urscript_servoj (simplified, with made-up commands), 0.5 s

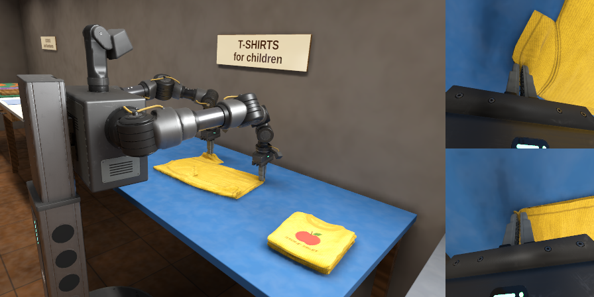R joints 98 6 -121 53 -66 22 36, 680 -158 24, 8 2 -100, -96 -27 -8, 5. L joints 100 13 -117 58 -72 19 62, 664 213 43, 4 2 -100, -96 -27 -4, 4. Torso joints 637. Base. Camera -254 -1024 544, 60 74 -30, 79 -62 5
right: servoj([1.7178, 0.1005, -2.1144, 0.9286, -1.1475, 0.3828, 0.6198])
right: rq_move(243)
left: servoj([1.7472, 0.2202, -2.0487, 1.0178, -1.2639, 0.3336, 1.0876])
left: rq_move(245)
set_torso([0.637])
set_base([0.000, 0.000, 0.0000])

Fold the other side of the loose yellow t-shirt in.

right: servoj([1.7624, 0.2727, -2.0050, 1.2761, -1.0887, 0.1440, 0.7716])
right: rq_move(239)
left: servoj([1.8657, 0.3306, -2.0083, 1.4272, -1.2504, 0.2095, 1.3613])
left: rq_move(242)
set_base([0.000, 0.000, 0.0001])
